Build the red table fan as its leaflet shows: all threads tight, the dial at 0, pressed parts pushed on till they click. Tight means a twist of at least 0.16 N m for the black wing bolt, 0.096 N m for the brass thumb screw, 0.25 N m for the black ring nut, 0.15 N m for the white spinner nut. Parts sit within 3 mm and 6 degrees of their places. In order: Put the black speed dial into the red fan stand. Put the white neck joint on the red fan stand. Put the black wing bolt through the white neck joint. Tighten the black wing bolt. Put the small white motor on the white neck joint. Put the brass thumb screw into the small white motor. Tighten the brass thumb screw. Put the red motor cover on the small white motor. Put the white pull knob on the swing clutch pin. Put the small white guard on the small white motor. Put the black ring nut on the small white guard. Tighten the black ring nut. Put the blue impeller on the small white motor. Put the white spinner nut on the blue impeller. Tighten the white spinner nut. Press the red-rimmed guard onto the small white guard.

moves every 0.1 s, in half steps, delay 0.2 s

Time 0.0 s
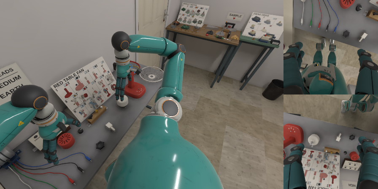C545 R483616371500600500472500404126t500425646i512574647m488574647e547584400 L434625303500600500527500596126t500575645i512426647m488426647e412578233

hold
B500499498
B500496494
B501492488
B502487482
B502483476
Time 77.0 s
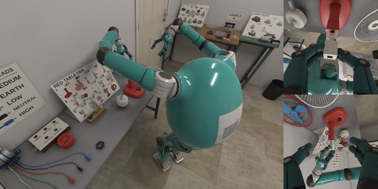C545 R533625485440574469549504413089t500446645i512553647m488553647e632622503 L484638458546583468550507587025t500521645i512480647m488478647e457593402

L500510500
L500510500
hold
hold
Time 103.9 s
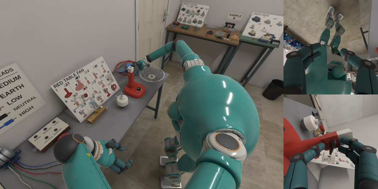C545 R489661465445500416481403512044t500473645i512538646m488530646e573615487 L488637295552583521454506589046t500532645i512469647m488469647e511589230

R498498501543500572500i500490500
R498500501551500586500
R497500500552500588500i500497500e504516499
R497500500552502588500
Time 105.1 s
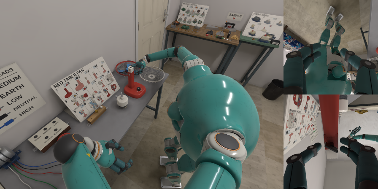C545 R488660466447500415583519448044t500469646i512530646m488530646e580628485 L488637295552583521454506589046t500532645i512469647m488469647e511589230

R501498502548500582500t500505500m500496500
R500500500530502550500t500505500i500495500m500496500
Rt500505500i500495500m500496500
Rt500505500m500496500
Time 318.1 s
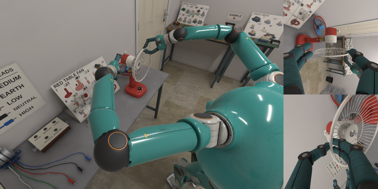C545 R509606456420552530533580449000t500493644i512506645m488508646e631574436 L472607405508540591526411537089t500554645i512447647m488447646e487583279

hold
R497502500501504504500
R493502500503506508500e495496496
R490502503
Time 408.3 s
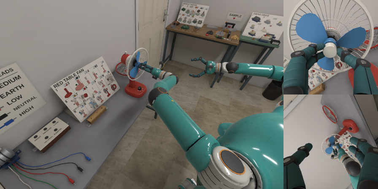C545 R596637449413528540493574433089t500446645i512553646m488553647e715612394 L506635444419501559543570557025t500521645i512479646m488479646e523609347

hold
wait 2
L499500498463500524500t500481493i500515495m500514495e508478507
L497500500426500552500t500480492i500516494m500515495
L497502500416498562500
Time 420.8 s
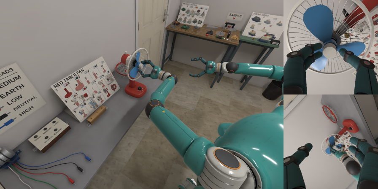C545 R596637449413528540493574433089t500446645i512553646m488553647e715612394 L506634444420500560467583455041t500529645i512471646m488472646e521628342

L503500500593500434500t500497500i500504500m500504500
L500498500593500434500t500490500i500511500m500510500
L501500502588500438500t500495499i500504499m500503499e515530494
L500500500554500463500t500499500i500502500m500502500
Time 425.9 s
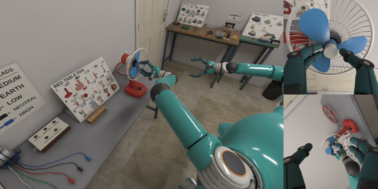C545 R596637449413528540493574433089t500446645i512553646m488553647e715612394 L506634444420501560485403481041t500530646i512472646m488472647e523606347

L500502500592500432500e491538492
L500502500592500432500
L500502500593500434500
L500504500593500434500e494540492
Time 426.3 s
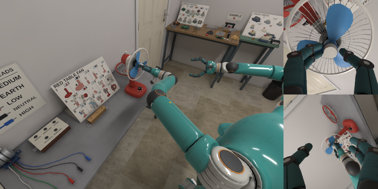C545 R596637449413528540493574433089t500446645i512553646m488553647e715612394 L506634444420501560446456428041t500530646i512472646m488472647e520615345

L500500500593500434500
L500500500593500434500
L500500500593502434500
L500502500593502434500e506536491
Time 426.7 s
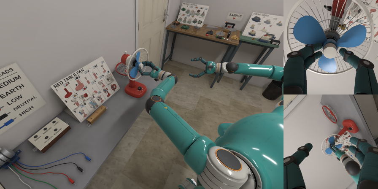C545 R596637449413528540493574433089t500446645i512553646m488553647e715612394 L506634444420501559446541426041t500530646i512472646m488472647e520624343

L503502500593500434500
L503500500593500434500
L501504502592500432500t500495500i500504500m500505500e511538495
L501498502593500434500t500494500i500510500m500506500
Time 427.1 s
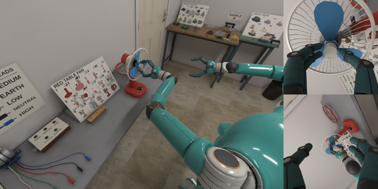C545 R596637449413528540493574433089t500446645i512553646m488553647e715612394 L506634444420500560490599486041t500530646i512472646m488472647e522633341

L501500502587500439500t500494500i500510500m500506500
L500500500554500463500t500494500i500505500m500506500
Lt500498500i500501500m500501500
L500502500502500499500t500491497i500506498m500506498
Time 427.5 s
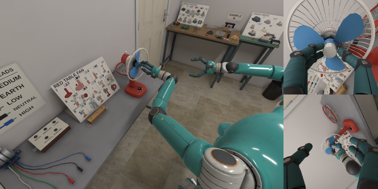C545 R596637449413528540493574433089t500446645i512553646m488553647e715612394 L506634445420500560530586540029t500524646i512479647m488477647e525639341

L500500500494500505500t500484493i500512495m500512495
L500500500461500528500t500486495i500511496m500511496e488480501
L499500498426500554500i500512496m500512496
L499500498411500565500t500486495
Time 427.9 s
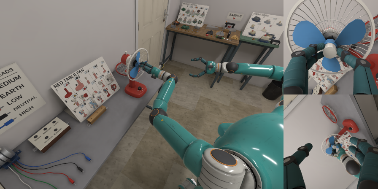C545 R596637449413528540493574433089t500446645i512553646m488553647e715612394 L506634445420500560524592532024t500521645i512480646m488479646e524638341

L500500497407500566500t500485494i500513496m500513496e484462505
L500498497407500566500t500482493i500514495m500515495
L499498498407500566500t500480492i500516495m500516495
L502498499407500566500t500479491m500516494e492458509
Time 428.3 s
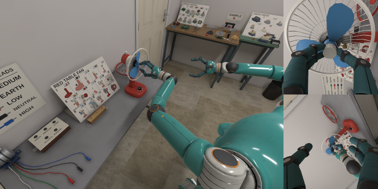C545 R596637449413528540493574433089t500446645i512553646m488553647e715612394 L506634444420500560480594473024t500521645i512481646m488479646e521630342

L502498499408500568500
L500496500408500568500t500480492m500516495
L502496499407498566500e502454509
L502496499407498566500
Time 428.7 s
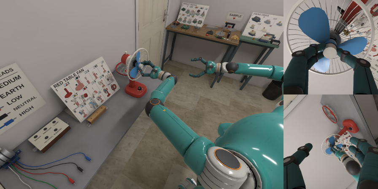C545 R596637449413528540493574433089t500446645i512553646m488553647e715613394 L505634444420500560442525423024t500521645i512481646m488480646e520621343

L502498499407500569500
L502498499408500568500
L503498500408498568500t500482493i500514495m500515495e514456509
L503498500407498566500
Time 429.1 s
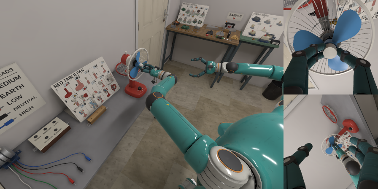C545 R596637449413528540493574433089t500446645i512553646m488553647e715612394 L505634444420500560451441435024t500521645i512481646m488480646e520612345

L503498500407498566500
L503498500408500568500
L501500502408500568500
L501500502408498568500e527464510
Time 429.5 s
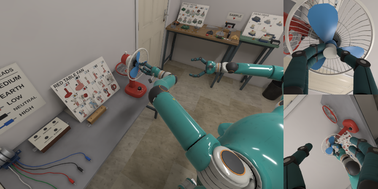C545 R596637449413528540493574433089t500446645i512553646m488553647e715613394 L506634444420500560489402486024t500521645i512481646m488480646e524604347

L503500500408498568500
L501500502405500567500
L501502502405500567500
L502502499408498568500
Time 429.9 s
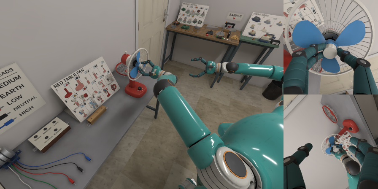C545 R596637449413528540493574433089t500446645i512553646m488553647e715613394 L506634445420500560539423551024t500521645i512481646m488480646e529597349

L502502499415498563500
L500500500447500539500
L500500500482500513500
Lt500488496i500510497m500510497
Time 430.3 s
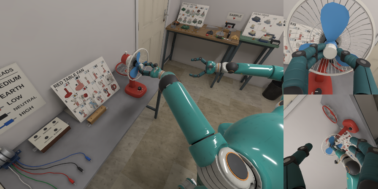C545 R596637449413528540493574433089t500446645i512553646m488553647e715613394 L506635445420500560560493580024t500521645i512481646m488480646e534593350

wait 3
Lt500494498i500505499m500505499
L500500500498500501500t500499500i500501500m500501500
Lt500501500i500499500m500499500
L500500500506500495500t500502500i500497500m500497500e504496499
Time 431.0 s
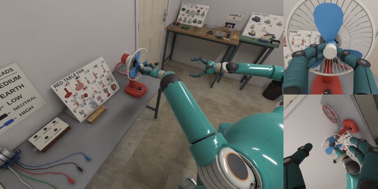C545 R596637449413528540493574433089t500446645i512553646m488553647e715612394 L506635445420500560560497580026t500522645i512480647m488479647e534593350

L500500500540500470500t500503500i500496500m500496500
L500500500574500446500t500506500i500492500m500493500
L499502498589500435500
L497496500592500432500i500496500m500497500
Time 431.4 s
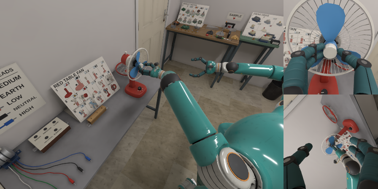C545 R597637449413528540493574433089t500446645i512553646m488553647e715612394 L506635445420500560557472577032t500525646i512477647m488476647e532595350

L499498498593502431500
L499498498593502434500e475528493
L500500500593500434500
L500500500592500432500
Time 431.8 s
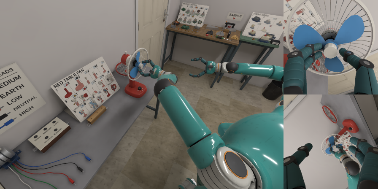C545 R596637449413528540493574433089t500446645i512553646m488553647e715612394 L506634444420500560518405524041t500529646i512472647m488472647e526601348

L499500498592500432500e481530491
L499500498593500434500
L499500498593500434500
L497502500593500434500
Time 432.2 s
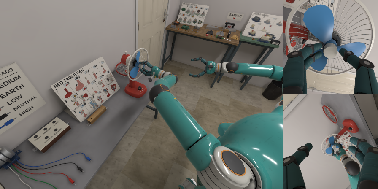C545 R596637449413528540493574433089t500446645i512553646m488553647e715613394 L506634444420501560473410465041t500529646i512472647m488472647e522608346

L500502500593502434500e491536492
L502502499593502434500
L500500500592500432500
L500504500592500432500
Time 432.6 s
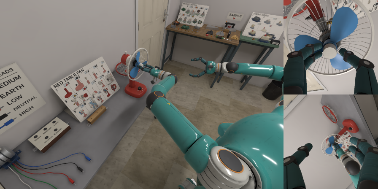C545 R596637449413528540493574433089t500446645i512553646m488553647e715612394 L506634444420500560442477422041t500529646i512472647m488472647e520617344

L500502500593500434500e501538492
L500502500593500434500
L501500502593500434500
L501504502593502434500e508540494
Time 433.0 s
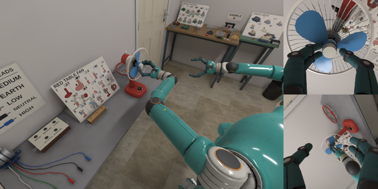C545 R596637449413528540493574433089t500446645i512553646m488553647e715612394 L505634444420501559453560435041t500529646i512472647m488472647e520626343

L501500502593502434500
L503500500593500434500t500495500i500505500m500505500
L503500500593500434500t500489500i500506500m500511500e516534495
L501500502587500439500t500495500m500505500
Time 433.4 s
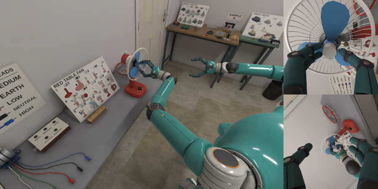C545 R596637449413528540493574433089t500446645i512553646m488553647e715612394 L506634445420500560497600495041t500529646i512472647m488472647e523635341

L500500500553500461500t500494500i500506500m500506500
Lt500498499i500502499m500501499
L500500500t500489497i500507498m500508498
Lt500482492i500513495m500514495
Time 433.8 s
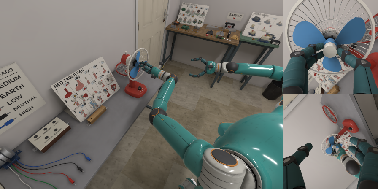C545 R596637449413528540493574433089t500446645i512553646m488553647e715612394 L506634445420501560532585543028t500523646i512477647m488479647e525639341

Lt500478491i500516495m500517494
L502498499494500505500t500480492i500515495m500515495
L502498499461500528500i500515495
L502498499427500553500e484470505
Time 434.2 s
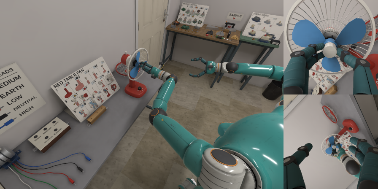C545 R596637449413528540493574433089t500446645i512553646m488553647e715612394 L506634445420501560531586541024t500520645i512478646m488481646e525639341

L502500499413500564500t500481492
L502500499410500566500t500482493i500514496m500513496
L500500497407500566500e485460506
L500498497407500566500
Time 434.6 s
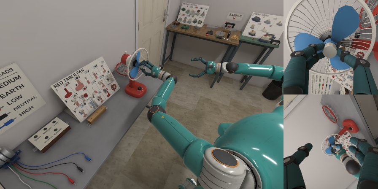C545 R596637449413528540493574433089t500446645i512553646m488553647e715612394 L506634445420499560493599492023t500520645i512478646m488481646e522632342

L499498498409500565500
L500500500409498565500e496458508
L500500500409498565500
L499498498407498566500
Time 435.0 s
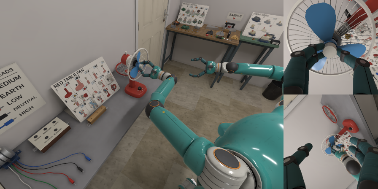C545 R596637449413528540493574433089t500446645i512553646m488553647e715613394 L505634445420500560450556434023t500520645i512478646m488481646e520623343

L499498498407500566500t500484494i500514496
L499498498410500566500e506456508
L500500500410498566500
L498500501410498566500i500513496m500512496
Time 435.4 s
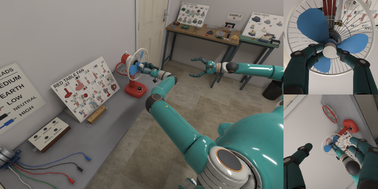C545 R596637449413528540493574433089t500446645i512553646m488553647e715612394 L506634444420500560442473423023t500520645i512478646m488481646e520614345

L501500502409498565500
L498498501407498566500e515460511
L498498501408500568500
L500500500410500566500
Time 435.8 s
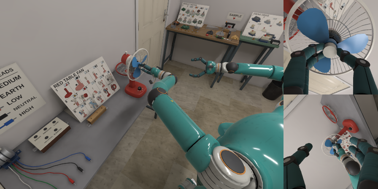C545 R596637449413528540493574433089t500446645i512553646m488553647e715612394 L506634445420500560474410466024t500520645i512478646m488481646e523606347

L501500502410498566500
L501500502410498566500e530466510
L500500500408500568500
L500498500411500565500t500486495i500511497m500509497
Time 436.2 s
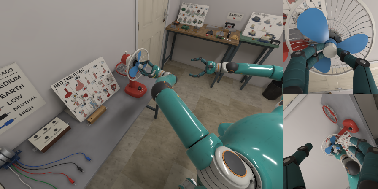C545 R596637449413528540493574433089t500446645i512553646m488553647e715612394 L506634445420500560524409533023t500520645i512478646m488481646e528599349

L502498499426500554500t500485494i500512496m500511496
L502498499439500545500t500484494i500513496
L502498499445500540500
L502498499451500538500i500514496
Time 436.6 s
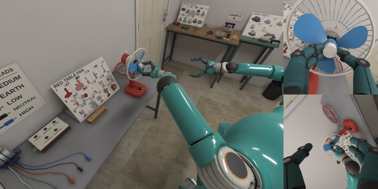C545 R596637449413528540493574433089t500446645i512553646m488553647e715612394 L505635445420501560557468576024t500520645i512478646m488481646e532594350

L502498499471500524500
L504498499489500508500
L504496499
hold
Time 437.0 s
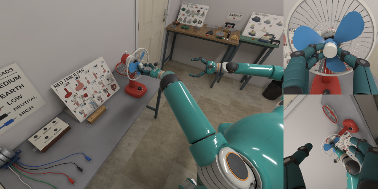C545 R596637449413528540493574433089t500446645i512553646m488553647e715612394 L505635445420500560560497580024t500521645i512478647m488482646e534593351

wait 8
Lm500509497
hold
hold
hold
hold
hold
hold
Li500513496
Lt500492497i500506498m500504499
Lt500501500i500500501m500499500
Lt500502500i500499500m500498500
Lt500503500i500497500m500497500
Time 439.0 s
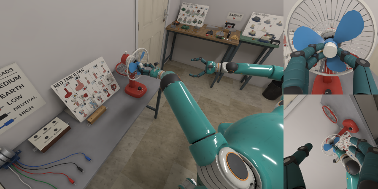C545 R596637449413528540493574433089t500446645i512553646m488553647e715612394 L505635445420500559559497580024t500521645i512477647m488482646e534593351

Lt500503500i500496500m500497500
Lt500508500i500492500m500492500
Li500495500m500490500
hold
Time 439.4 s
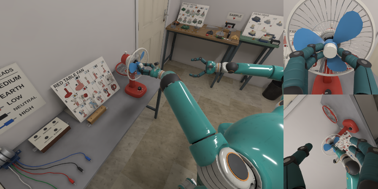C545 R596637449413528540493574433089t500446645i512553646m488553647e715612394 L505634445420500560560497580035t500526646i512473647m488476646e534593350

Lm500497500
hold
hold
R534544502513496488500 L527500480
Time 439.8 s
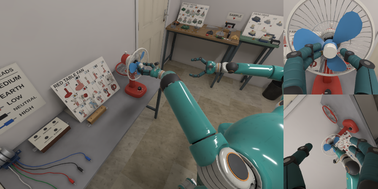C545 R596637449413528540493574433089t500446645i512553646m488553647e715613394 L505635445420500560560497580045t500531646i512470647m488469646e534593350

R566586506527492475500 L554498458e510466497
R575592507528492474500 L554484448499500498500
R564578505523492478500 L539472444498502497500
R542554504517494483500 L511450437496502495500
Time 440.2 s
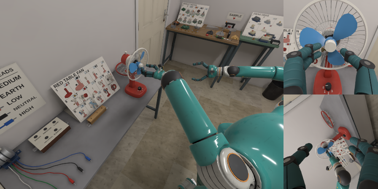C545 R608652450415534541507583445089t500446645i512553646m488553647e719610390 L514633437420501560560497580045t500531646i512470647m488470646e535587350

R523532501510498490500 L486430431495502496500
R510516500504500495500 L468412426
R503504500500500497500 L460406425
L461412434504496502500
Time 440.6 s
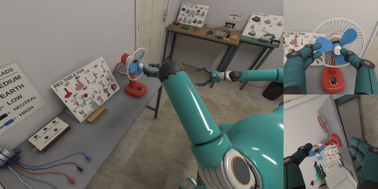C545 R614660451417538542516587453089t500446645i512553646m488553647e721610389 L512617420422504562562498579045t500531646i512470647m488470646e527569339

R500500500 L467428445505496504500
L477452462505496504500
L486470478
L494486492501498502500
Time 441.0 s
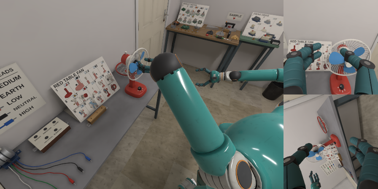C545 R614660450417538542516587453089t500446645i512553646m488553647e721609389 L506604410420501561561497580045t500531646i512470647m488470646e520557326

hold
L500500500
hold
hold
B504497505
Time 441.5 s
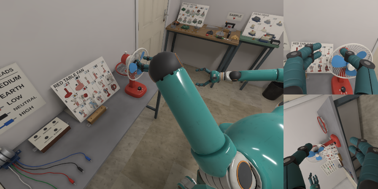C545 R614660451418538542516587453089t500446645i512553646m488553647e721609389 L505602409420500560560497580045t500531646i512470647m488470646e519556325

B510492513
B516486521
B523481529
B529477537
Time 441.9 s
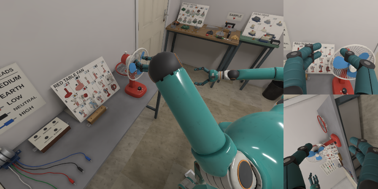C545 R609660455416538539518587453089t500446645i512553646m488553647e718609397 L502602409418500557557497582045t500531646i512470647m488470646e519556326

B534473543
B538470548
B541468551
B542468553
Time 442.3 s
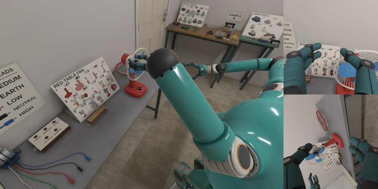C545 R588660473411538526525587456089t500446645i512553646m488553647e706609427 L488602412410500544544497590045t500531646i512470647m488470646e518556331

B542467554
B541468553
B540469550
B537471546
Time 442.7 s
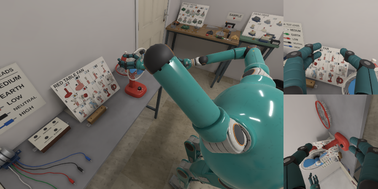C545 R564660487408538513531587460089t500446645i512553646m488553647e685609463 L474602413405500531531497595045t500531646i512470647m488470646e515556338

B532474541
B527479535
B521483528
B515488520
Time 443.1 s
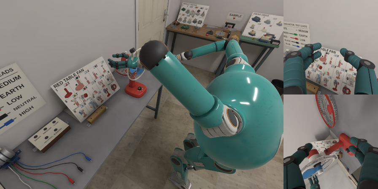C545 R541660497408538501536586464089t500446645i512553646m488553647e664609489 L462602412402500518518497598045t500531646i512470647m488470646e512556342

B508493511
hold
hold
hold
